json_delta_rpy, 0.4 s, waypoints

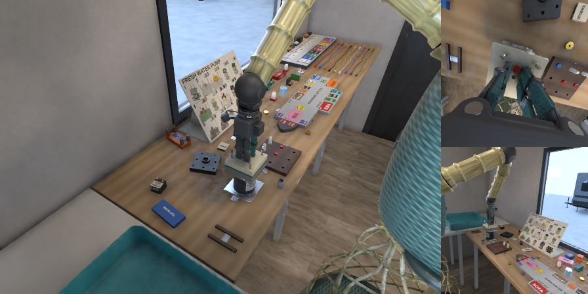R 574 91 165, 0 0 -100, 9 -100 0, 22. Base. Camera 193 676 744, 50 -60 -63, -77 -64 0

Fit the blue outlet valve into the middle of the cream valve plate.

{"arm": {"position": {"x": -0.1, "y": -0.7, "z": 42.3}, "rotation": {"roll": 0.0, "pitch": 0.1, "yaw": 0.0}}}
